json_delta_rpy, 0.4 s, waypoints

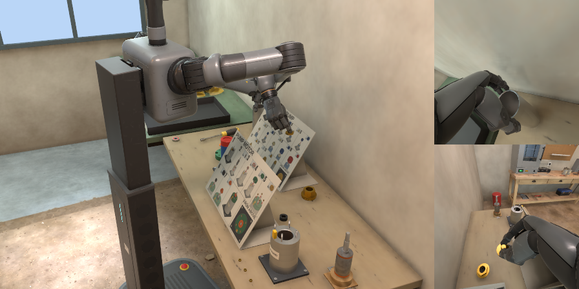R 460 -248 1107, 43 -28 -86, -70 -71 -12, 0, tips 17 36 124, 24 57 125, 6 45 63, -14 43 57. L 759 320 927, 1 0 -100, -83 -56 -1, 73, tips 17 -2 124, 28 -92 125, 6 -92 125, -13 -40 67. Base. Camera -572 -1370 1857, 47 74 -48, 84 -54 -2

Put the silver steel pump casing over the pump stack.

{"right": {"position": {"x": -0.3, "y": 0.2, "z": 0.0}, "thumb": {"thumb_x": 3.9, "thumb_y": 13.2, "thumb_z": -4.1}, "index": {"index_x": -1.0, "index_y": -11.6, "index_z": -4.6}, "middle": {"middle_x": 0.0, "middle_y": 0.0, "middle_z": -0.1}, "ring": {"ring_x": 0.1, "ring_y": 0.1, "ring_z": 0.0}}, "left": {"position": {"x": -0.5, "y": -1.0, "z": -1.3}, "grip": 0.64, "thumb": {"thumb_x": 0.0, "thumb_y": -9.9, "thumb_z": 0.0}, "index": {"index_x": -0.3, "index_y": 6.1, "index_z": 0.0}, "middle": {"middle_x": 0.0, "middle_y": 6.5, "middle_z": 0.0}, "ring": {"ring_x": 0.0, "ring_y": 0.0, "ring_z": -2.0}}}
